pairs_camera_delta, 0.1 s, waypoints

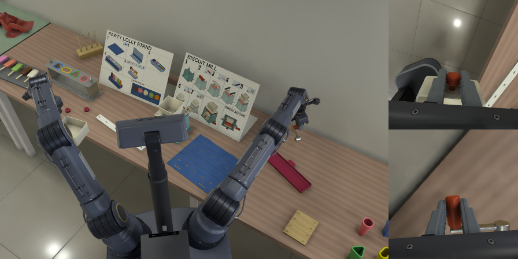R 502 -18 1851, 26 58 77, 26 73 -63, 20. L -578 -20 1622, 1 66 75, 34 -71 62, 20. Base. Camera 1468, -1 -66 -75

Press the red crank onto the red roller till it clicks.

R: position x=-62 y=-15 z=-57 rotation rx=+0.5 ry=+2.8 rz=+3.2 grip=-18 | L: position x=+0 y=+0 z=+0 rotation rx=-0.1 ry=+0.3 rz=+0.0 grip=-20 | base forward=+0 left=+0 turn_left=+0.0
